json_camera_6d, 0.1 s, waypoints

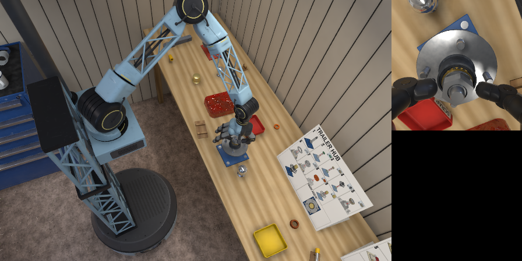R 209 50 1420, -3 53 85, -97 -21 9, 48, tips 0 -37 159, 30 107 170, 0 35 160, -30 106 170. Base. Camera 2212, 3 -53 -85
{"arm": {"position": [0.209, 0.050, 1.420], "rotation": [-0.222, 0.821, -0.526, -0.975, -0.205, 0.091], "gripper": 0.048, "thumb": [0.000, -0.037, 0.159], "index": [0.030, 0.107, 0.170], "middle": [0.000, 0.035, 0.160], "ring": [-0.030, 0.106, 0.170]}, "base": [0.000, 0.000, 0.000]}

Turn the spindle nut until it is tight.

{"arm": {"position": [0.208, 0.050, 1.420], "rotation": [0.108, 0.843, -0.528, -0.994, 0.073, -0.086], "gripper": 0.049, "thumb": [0.000, -0.037, 0.158], "index": [0.030, 0.123, 0.158], "middle": [0.000, 0.036, 0.160], "ring": [-0.030, 0.123, 0.158]}, "base": [0.001, 0.000, 0.000]}
